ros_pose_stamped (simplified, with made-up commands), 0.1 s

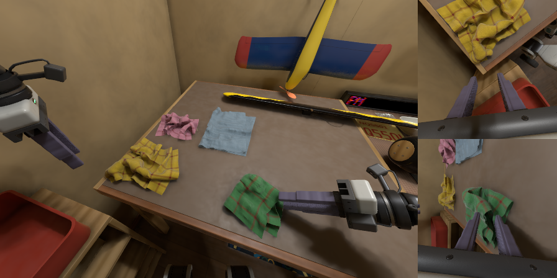R 306 -217 829, 30 76 -58, -22 -54 -82, 32. L 374 353 942, 0 0 -100, -74 -67 0, 44. Base. Head 0 45. Camera 151 0 1231, 71 0 -71, 0 -100 0
right_pose: {position: {x: 0.3060, y: -0.2175, z: 0.8288}, orientation: {x: -0.872, y: 0.167, z: -0.084, w: 0.452}}
right_gripper: {position: 0.0325}
left_pose: {position: {x: 0.3744, y: 0.3530, z: 0.9416}, orientation: {x: -0.914, y: 0.407, z: -0.001, w: 0.001}}
left_gripper: {position: 0.0438}
base: {forward: 0.0000, left: 0.0000, turn_left: 0.000}
head: {pan: 0.002, tilt: 0.786}

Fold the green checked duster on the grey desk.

right_pose: {position: {x: 0.3119, y: -0.2015, z: 0.8288}, orientation: {x: -0.872, y: 0.167, z: -0.085, w: 0.452}}
left_pose: {position: {x: 0.3744, y: 0.3531, z: 0.9416}, orientation: {x: -0.914, y: 0.407, z: -0.001, w: 0.001}}
head: {pan: 0.005, tilt: 0.785}
